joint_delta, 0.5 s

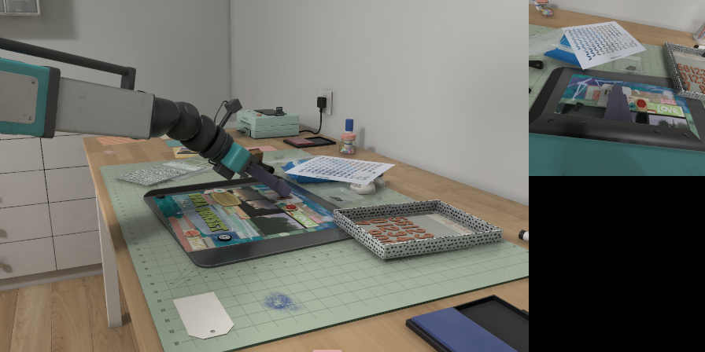R joints -76 77 157 -44 -36 -123, 363 791 30, 56 57 -60, 71 -71 0, 0. Torso joints 574. Camera 698 -136 336, -37 89 -27, 93 38 0

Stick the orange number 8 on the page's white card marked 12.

R497523490521480477500
